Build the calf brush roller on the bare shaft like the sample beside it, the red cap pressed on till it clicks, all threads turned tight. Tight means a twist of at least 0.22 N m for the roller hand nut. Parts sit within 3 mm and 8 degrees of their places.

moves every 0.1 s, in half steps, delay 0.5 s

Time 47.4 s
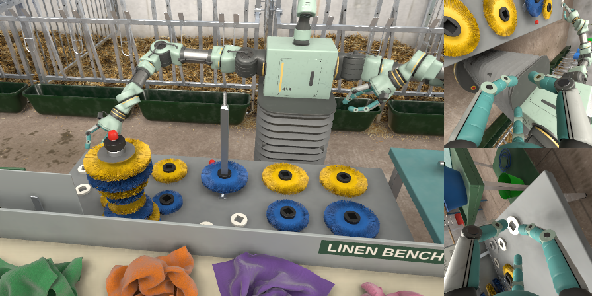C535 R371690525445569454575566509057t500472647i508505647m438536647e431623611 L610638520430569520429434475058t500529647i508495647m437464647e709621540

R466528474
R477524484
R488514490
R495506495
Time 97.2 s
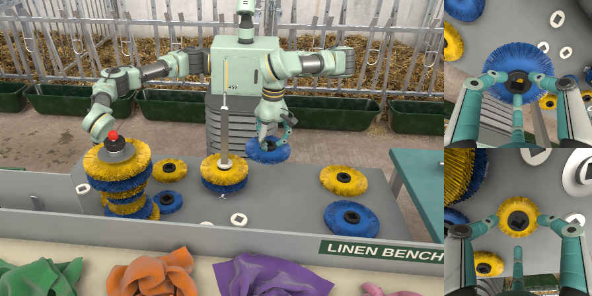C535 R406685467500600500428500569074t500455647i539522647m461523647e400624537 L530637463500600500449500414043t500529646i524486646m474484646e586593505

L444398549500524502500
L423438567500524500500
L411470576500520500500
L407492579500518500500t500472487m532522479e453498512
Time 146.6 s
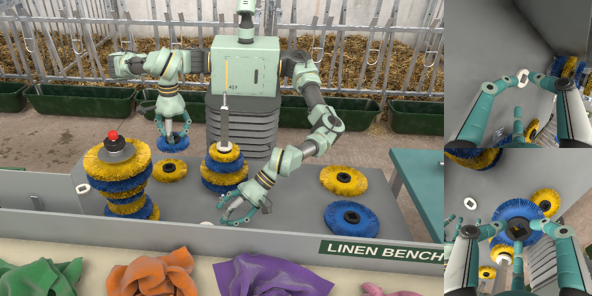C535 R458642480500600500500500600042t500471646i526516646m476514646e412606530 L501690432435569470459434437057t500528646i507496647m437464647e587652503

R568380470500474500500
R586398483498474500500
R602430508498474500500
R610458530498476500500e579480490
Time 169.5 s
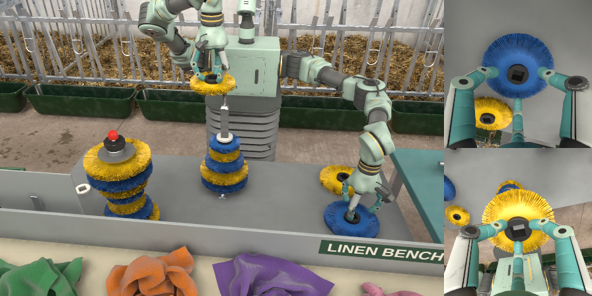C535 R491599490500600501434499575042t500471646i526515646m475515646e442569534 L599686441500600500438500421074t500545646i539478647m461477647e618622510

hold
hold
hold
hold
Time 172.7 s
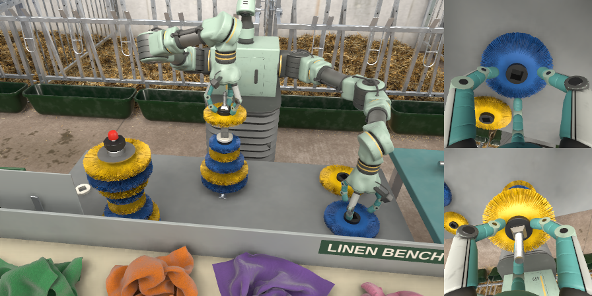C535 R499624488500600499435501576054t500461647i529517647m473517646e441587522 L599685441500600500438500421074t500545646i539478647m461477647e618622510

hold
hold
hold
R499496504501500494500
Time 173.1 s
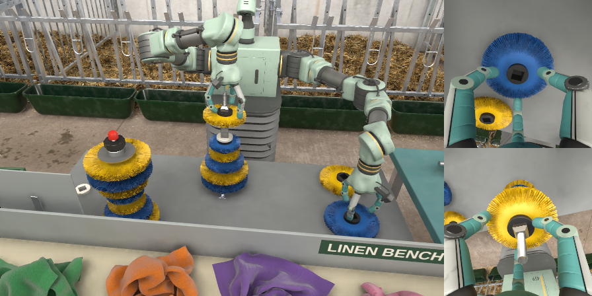C535 R500624488500600499435501576082t500443647i531518647m454528647e441587522 L599685441500600500438500421074t500545646i539478647m461477647e618622510

R497494504502500486500
R495492503505500474500
R493490503506498465500
R492490501507498459500
R490490500508500455500
R490490500510500453500
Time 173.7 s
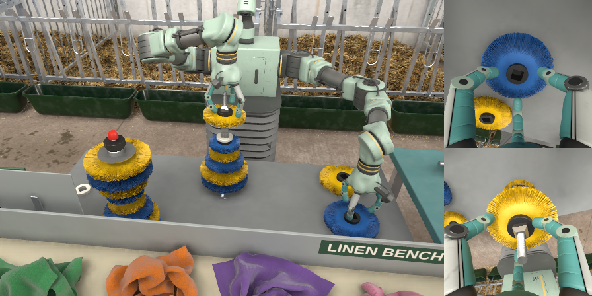C535 R500624488501600499435501576081t500447647i531518647m452529646e441588522 L599685441500600500438500421074t500545646i539478647m461477647e618622510

R488490500511500451500
R487490502511500451500
R486494500509500451500
R486506501508500453500
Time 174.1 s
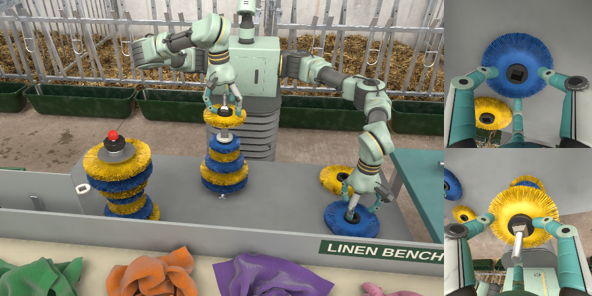C535 R499623488516599502435509576081t500447647i531518647m452529646e435593521 L599685441500600500438500421074t500545646i539478647m461477647e618622510

R486524500508500455500
R490556500506500467500e466612506
R496580501504500478500
R500582502
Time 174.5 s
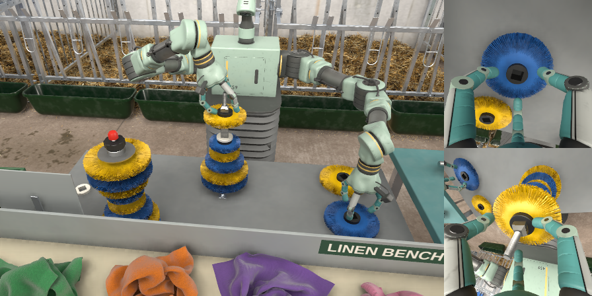C535 R498622488540591507439521577081t500447647i531518647m452529646e427604521 L599685441500600500438500421074t500545646i539478647m461477647e618622510

R500564502
R489534502
R476510500
R454488494
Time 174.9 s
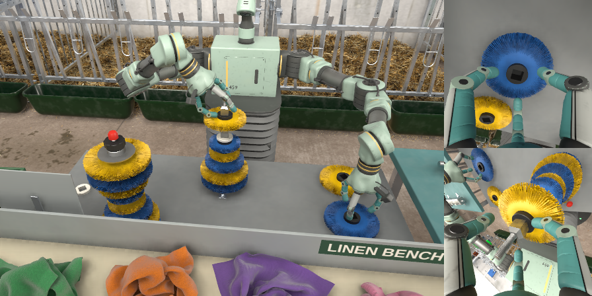C535 R496624488560579511445531578080t500447647i530518647m452529646e420618522 L599685441500600500438500421074t500545646i539478647m461477647e618622510

R439472491t500499500
R437466491t500498500m500499500
R448468493
R468478496t500498500
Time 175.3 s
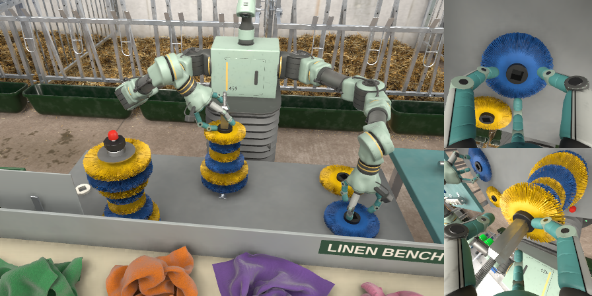C535 R496636488564576511447533578079t500447647i529517647m452529646e417629523 L599685441500600500438500421074t500545646i539478647m461477647e618623510

R484488499t500498500
hold
hold
hold
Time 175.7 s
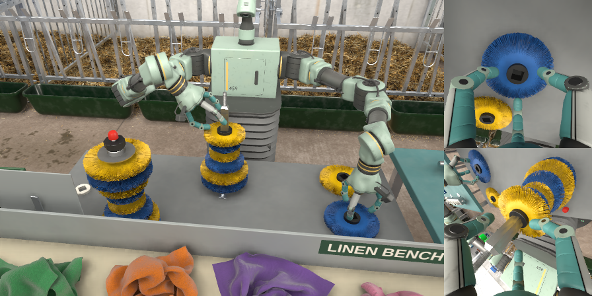C535 R488633486564576511447533578077t500447647i526516646m452529646e413626526 L599685441500600500438500421074t500545646i539478647m461477647e618623510

Rt500513500i492495500m491505500
Rt500522500i493495502
Rt500521500i493496502m491505500
Rt500516499i492496501m493504500
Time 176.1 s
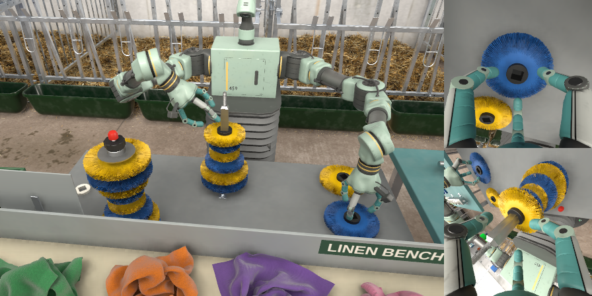C535 R484631485564576511447533578079t500444647i526516646m452528646e412624527 L599685441500600500438500421074t500545646i539478647m461477647e618623510

Rt500509500i491495500m494503500
Rt500505500i490494499m495502500
Ri491495498
hold
hold
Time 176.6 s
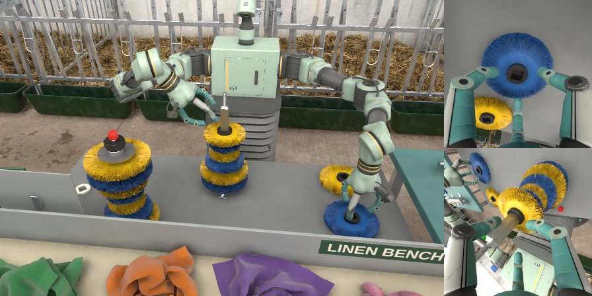C535 R484631485564576511447533578068t500463647i520512648m444533646e412624527 L599685441500600500438500421074t500545646i539478647m461477647e618623510

hold
hold
hold
R502496502
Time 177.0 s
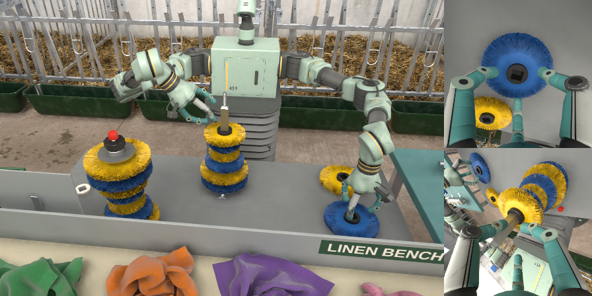C535 R484631485564576511447533578059t500472647i510506648m437536647e412624527 L599685441500600500438500421074t500545646i539478647m461477647e618623510

hold
hold
R500498502
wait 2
R486488500
R468480496500502500500
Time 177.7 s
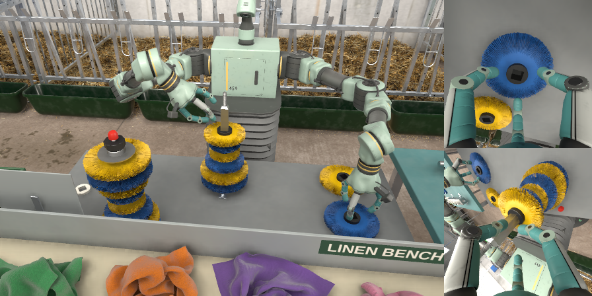C535 R485631485564576511447533578057t500472647i507504647m437536647e412624527 L599685441500600500438500421074t500545646i539478647m461477647e618623510

R437486489496510501500
R410504482493522503500
R389532474489534506500
R381556471486544508500
R380570468486548510500
R380578468486550510500
R380578466486550510500
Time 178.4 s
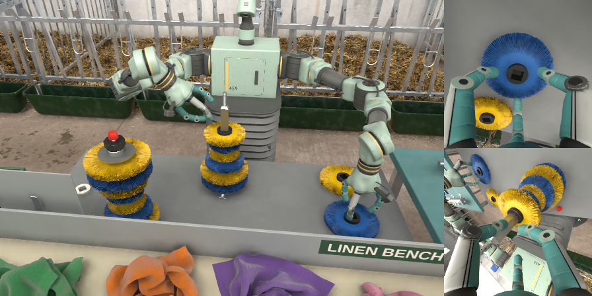C535 R481629484564576511447533578057t500472647i507504647m437536647e411622528 L599685441500600500438500421074t500545646i539478647m461477647e618623510

R380580466484550509500
R382580467484550509500
R382580467484550509500
R382580467484550509500
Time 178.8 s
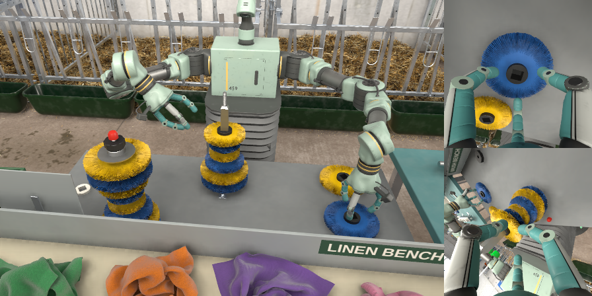C535 R463636479561579493463537585057t500472647i507504647m437536647e400626537 L599685441500600500438500421074t500545646i539478647m461477647e618623510

R382578467484550509500
R382580467484550509500
R384578467484550509500e486548542
R384580465486552510500
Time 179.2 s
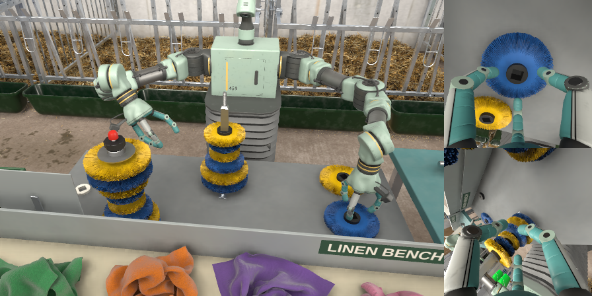C535 R444649473553580471485542589057t500472647i507504647m437536647e391634549 L599685441500600500438500421074t500545646i539478647m461477647e618623510

R384580465484552507500
R384580465484552509500
R384580465484550509500
R388576466486548510500
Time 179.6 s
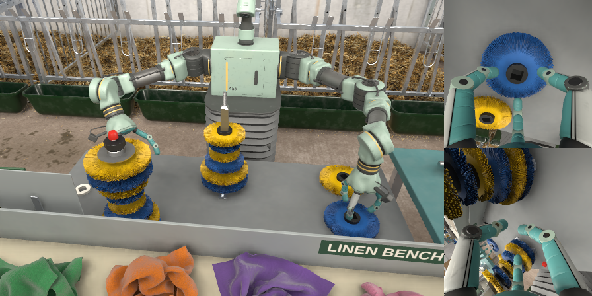C535 R425662467538579452507549587057t500472647i507504647m437536647e386640559 L599685441500600500438500421074t500545646i539478647m461477647e618623510

R394572467486546508500
R413560474489538506500
R436544480491528506500
R461526491495518505500
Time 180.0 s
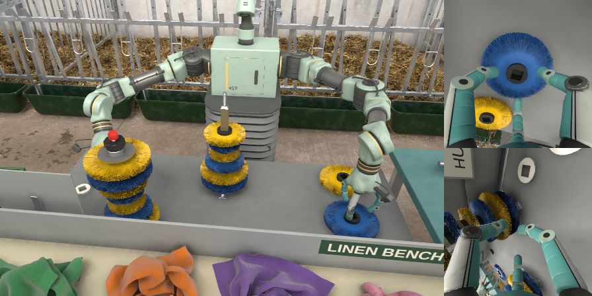C535 R407675460520576438527557578057t500472647i507504647m437536647e384648565 L599685441500600500438500421074t500545646i539478647m461477647e618623509

hold
R494502499498504502500
hold
hold
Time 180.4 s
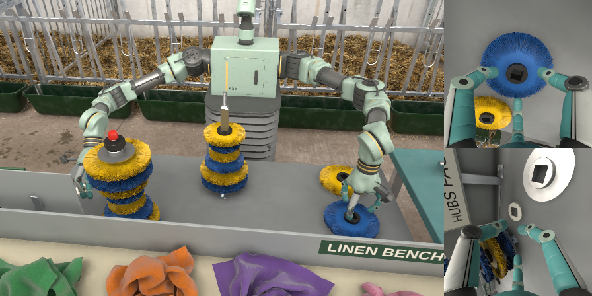C535 R389686455500571430543563565057t500472647i507504647m437536647e385654566 L599685441500600500438500421074t500545646i539478647m461477647e618623509

R502496502
hold
hold
hold
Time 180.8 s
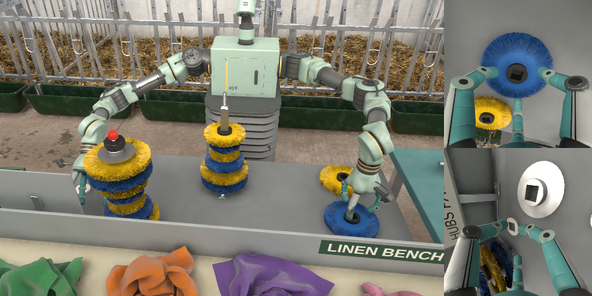C535 R384690453493570429546566560057t500472647i507504647m437536647e386656566 L599685441500600500438500421074t500545646i539478647m461477647e618623509

hold
R502496500
hold
hold
R504496503
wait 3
R500502488500500498500
R499508471
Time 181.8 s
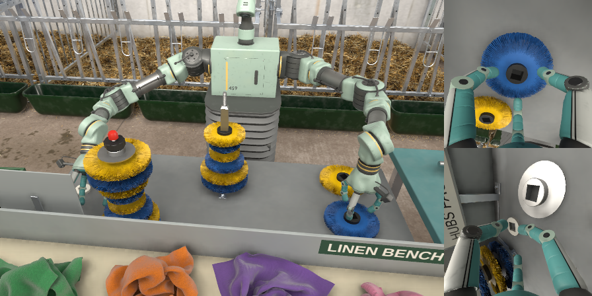C535 R384690453493569428546566559057t500472647i507504647m437536647e386656565 L599685441500600500438500421074t500545646i539478647m461477647e618623509

R497518449499500494500
R498524435499500494500
R498528435
R498530443499500496500
R497528459
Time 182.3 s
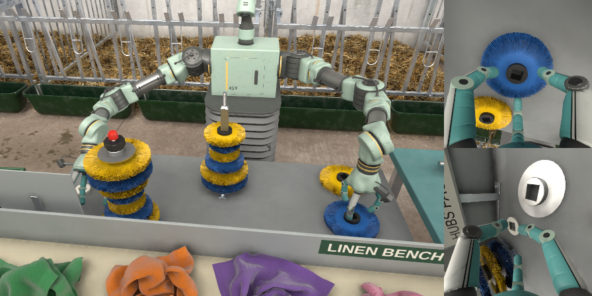C535 R384690453493569428546566559057t500472647i507504647m437536647e386656565 L599685441500600500438500421074t500545646i539478647m461477647e618623509

R499524471
R499516484
hold
hold
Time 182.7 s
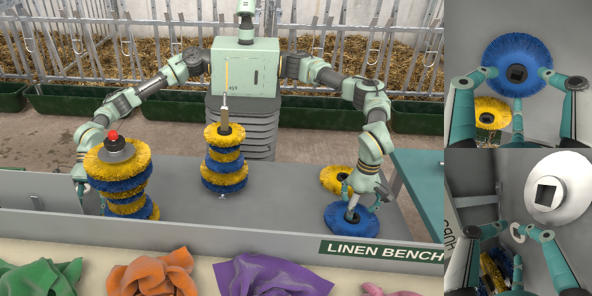C535 R383694444496570428549564559057t500472647i507504647m437536647e392658556 L599685441500600500438500421074t500545646i539478647m461477647e618623509

Ri502501501
Ri503501502
hold
Ri504502502m504498501
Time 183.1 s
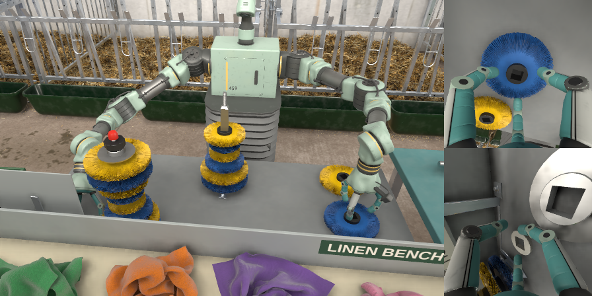C535 R383698438497569428549564559056t500472647i507504646m437536647e397659550 L599685441500600500438500421074t500545646i539478647m461477647e618623510

Ri503503502
Ri502503501m504498501
Rm504498501
Ri502504501m504498501
Ri502504501m504497501
Rm504497501
Ri503505502m504497501
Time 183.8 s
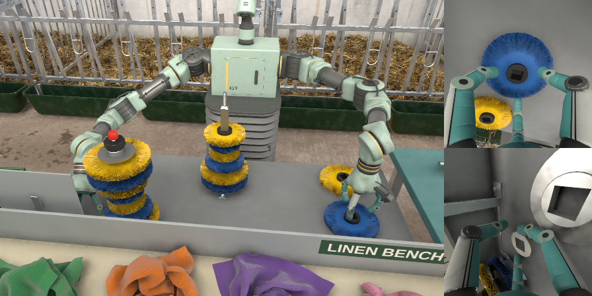C535 R383698437496569428549564559054t500472647i506503646m439535647e397660549 L599685441500600500438500421074t500545646i539478647m461477647e618623509

Ri502504502m505498501
hold
hold
R502500502501500506500i502504502m504498500
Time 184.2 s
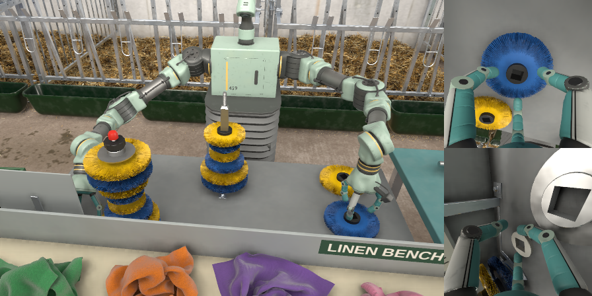C535 R383698437496569428549564559051t500472647i506503646m444533648e397660549 L599685441500600500438500421074t500545646i539478647m461477647e618623509

R504498503502500511500
hold
R502496502m503500500
R500484502
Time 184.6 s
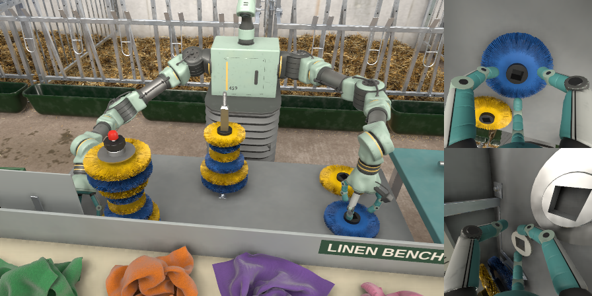C535 R383698437496569428549564559049t500472647i506503646m446531649e397659549 L599685441500600500438500421074t500545646i539478647m461477647e618623509

R499466504m502501501 L500498502
R506434511500498500500i500503500
R518406522498492500500i498500499m501499501
R537392541498484500500m502499500
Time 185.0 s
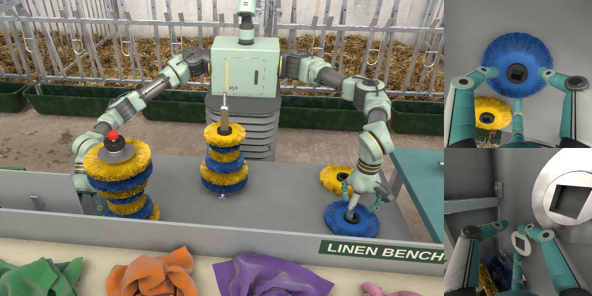C535 R383698437494570428547565560049t500472647i507504647m446529649e397659549 L599685441500600500438500421074t500545646i539478647m461477647e618623509

R555390559498478500500i498500499
R568396573500472500500
R575398580500468500500m502500500
R576398585500466500500
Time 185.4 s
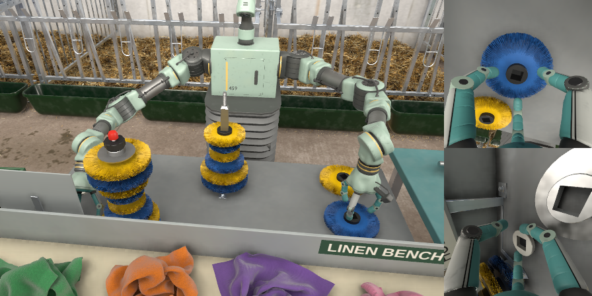C535 R383695437493570429546565560052t500472647i509507648m447531649e396658550 L599685441500600500438500421074t500545646i539478647m461477647e618623509

R578398585500466500500
R578398585500466500500
R578400585500466500500
R578398585500466498500
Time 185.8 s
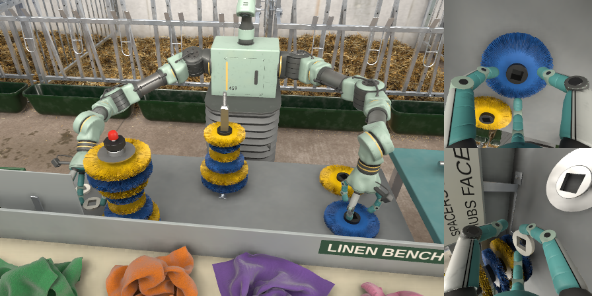C535 R390679445500569428540566563051t500472647i509506648m447531649e389651557 L599685441500600500438500421074t500545646i539478647m461477647e618623510

R578400585500466498500
R579398583500466498500
R579398583500466500500
R579400579500466500500
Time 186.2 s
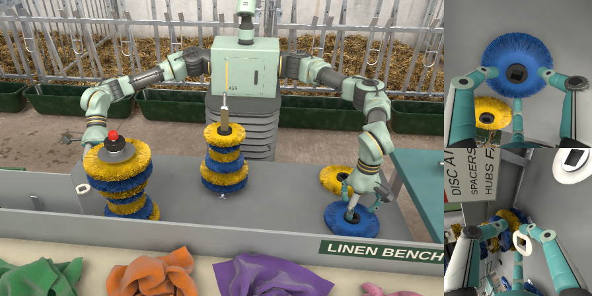C535 R402663457512569429528566569051t500472647i509506648m447532649e383644565 L599685441500600500438500421074t500545646i539478647m461477647e618623509

R582400576500466500500
R588400565502466500500
R594398551500464500500
R604400531502462500500
